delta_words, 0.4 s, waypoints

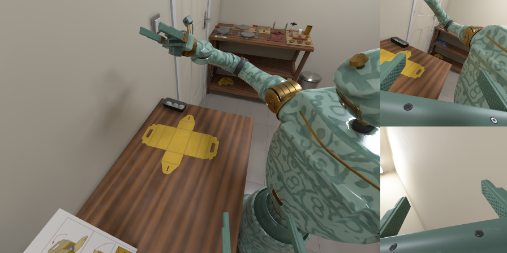R -113 180 561, -74 -52 -44, -64 31 71, 110. L 129 375 93, 9 7 99, 99 -11 -9, 110. Base. Camera 712, -1 73 68, 100 1 0

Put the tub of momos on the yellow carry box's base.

R right 10 down 60 near 30 tipaway 15 ccw 10 tipright 4 L right 0 B500500500
